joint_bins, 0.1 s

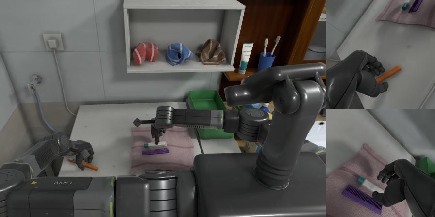R joints 83 -16 -92 63 46 -76 77, 504 212 53, 0 -1 -100, 99 14 0, 31, tips 15 24 124, 21 69 125, 4 70 125, -13 70 121, -27 72 109. L joints 46 94 -65 98 109 -34 -32, 396 499 20, 0 0 -100, -92 39 0, 26, tips 15 -26 124, 21 -67 126, 4 -67 125, -13 -67 121, -27 -70 109. Torso joints 292. Base. Camera -301 249 786, 81 -7 -58, -6 -100 3

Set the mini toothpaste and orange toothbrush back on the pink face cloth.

125 127 127 125 126 131 129 82 128 128 128 128 128 128 128 128 128 128 128 128 128 128 128 128 128 128 128 128 129 128 68 128 128 128 128 128 128 128 128 128 128 128 128 128 128 128 128 128 128 128
